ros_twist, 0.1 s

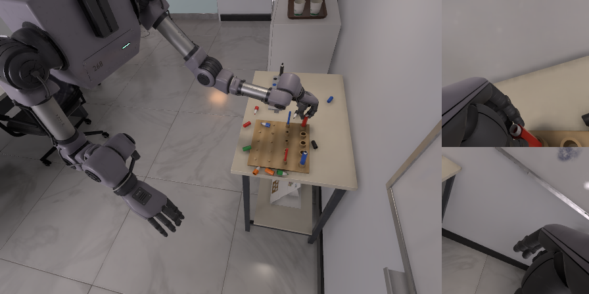R 380 -280 208, 0 0 -100, 100 0 0, 96, tips 15 -12 123, 26 105 124, 5 106 125, -16 106 122, -40 102 103. L 634 395 89, 0 1 -100, -68 -73 0, 11, tips 15 -32 124, 22 -61 125, 5 -56 125, -11 -40 66, -27 -38 59. Base. Camera 726 -431 849, -36 52 -77, 88 46 -10

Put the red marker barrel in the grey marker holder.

right_twist: {linear: {x: 0.000, y: 0.000, z: 0.000}, angular: {x: 0.00, y: 0.00, z: 0.00}}
right_gripper: {position: 0.096}
right_thumb: {thumb_x: 0.000, thumb_y: 0.000, thumb_z: 0.000}
right_index: {index_x: 0.000, index_y: 0.000, index_z: 0.000}
right_middle: {middle_x: 0.000, middle_y: 0.000, middle_z: 0.000}
right_ring: {ring_x: 0.000, ring_y: 0.000, ring_z: 0.000}
right_little: {little_x: 0.000, little_y: 0.000, little_z: 0.000}
left_twist: {linear: {x: 0.000, y: 0.000, z: 0.030}, angular: {x: 0.00, y: 0.00, z: 0.00}}
left_gripper: {position: 0.000}
left_thumb: {thumb_x: 0.000, thumb_y: 0.000, thumb_z: 0.000}
left_index: {index_x: 0.000, index_y: 0.000, index_z: 0.000}
left_middle: {middle_x: 0.000, middle_y: 0.000, middle_z: 0.000}
left_ring: {ring_x: 0.000, ring_y: 0.000, ring_z: 0.000}
left_little: {little_x: 0.000, little_y: 0.000, little_z: 0.000}
cmd_vel: {linear: {x: 0.000, y: 0.000}, angular: {z: 0.00}}
